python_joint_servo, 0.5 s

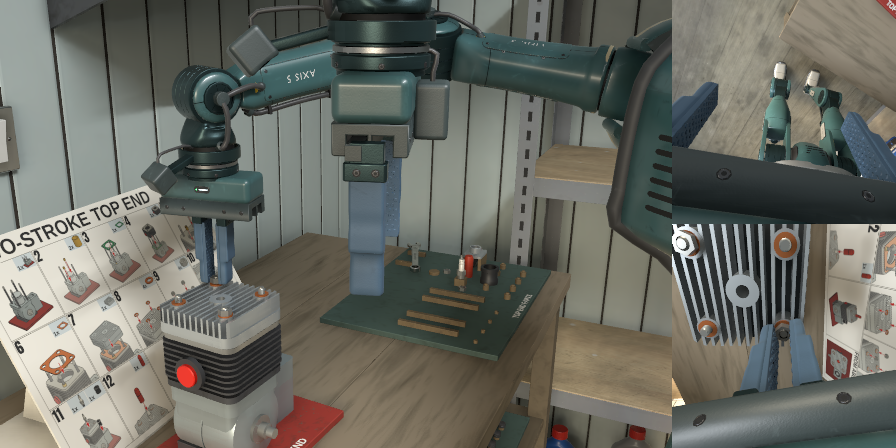R joints 100 16 -108 62 -74 81 -40, 579 -106 219, 0 -1 -100, 99 -12 0, 12. L joints 137 47 -115 119 122 -86 64, 356 178 359, 0 0 -100, 0 -100 0, 110. Torso joints 485. Base. Camera 307 642 516, 16 -94 -29, -99 -17 0
right.servo_j([1.749, 0.274, -1.894, 1.083, -1.295, 1.419, -0.693])
right.gripper.move(0.012)
left.servo_j([2.386, 0.812, -2.003, 2.078, 2.132, -1.495, 1.124])
left.gripper.move(0.110)
torso.move(0.485)
base.move(0.000, 0.000, 0.000)

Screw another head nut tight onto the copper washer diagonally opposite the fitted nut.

right.servo_j([1.781, 0.259, -1.967, 1.077, -1.223, 1.378, 0.451])
right.gripper.move(0.000)
left.servo_j([2.383, 0.812, -2.005, 2.078, 2.130, -1.493, 1.123])
torso.move(0.486)
